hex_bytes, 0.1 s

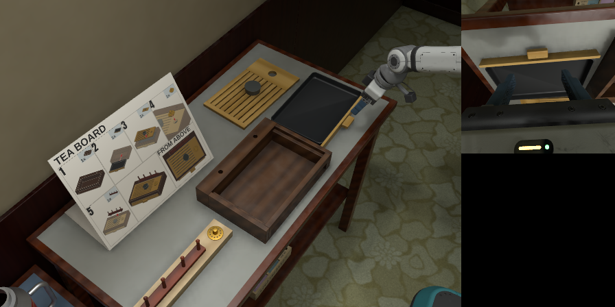R 387 1106 1137, -31 93 22, -58 0 -81, 75. Base. Camera 1224, -1 76 65, 100 1 0

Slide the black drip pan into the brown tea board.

8327FD871800800800515800800800
